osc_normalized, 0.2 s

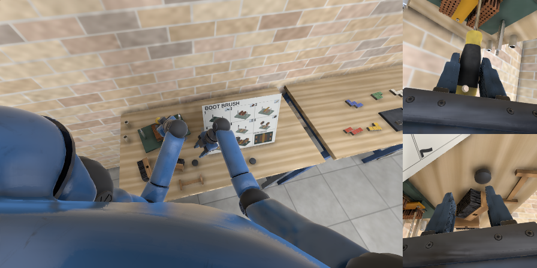R 434 132 97, -22 38 -90, -71 -69 -12, 48. L 473 346 196, 37 64 -68, -90 43 -9, 33. Base. Head 17 59. Camera 96 21 874, 49 15 -86, 29 -96 0

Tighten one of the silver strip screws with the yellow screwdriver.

[0.000, 0.000, 0.000, 0.000, 0.000, 0.000, -0.03, 0.000, 0.000, 0.000, 0.000, 0.000, 0.000, 0.99, 0.000, 0.000, 0.000, 0.000, 0.000]
